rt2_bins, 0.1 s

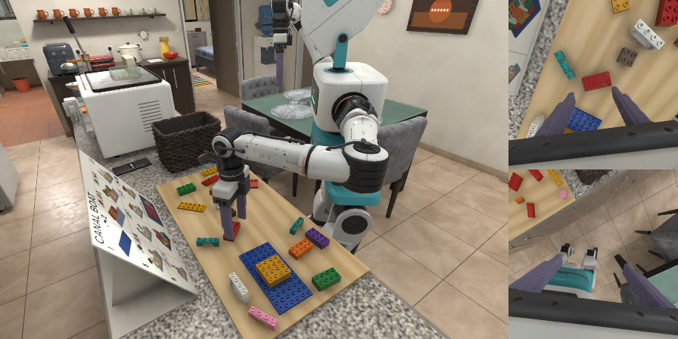R 275 -131 333, 0 0 -100, 0 -100 0, 128. L 391 443 62, 0 1 -100, -28 -96 -1, 77. Base. Camera 275 1017 601, 9 -85 -52, -100 -8 -3

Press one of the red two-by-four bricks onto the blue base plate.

0 128 128 128 128 128 128 0 131 124 127 127 128 133 101 128 128 128
